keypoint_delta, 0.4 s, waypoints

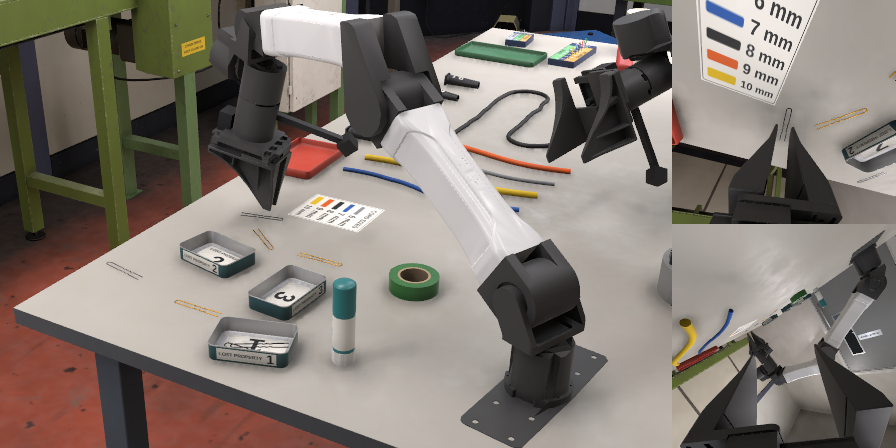R 333 467 1189, -83 27 -49, 39 -34 -85, 75. L -87 535 1180, -20 98 8, -32 1 -95, 17. Camera 1413, 0 44 90, 100 -1 0

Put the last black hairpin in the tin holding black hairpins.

R500500500 L498514502504501493502502493
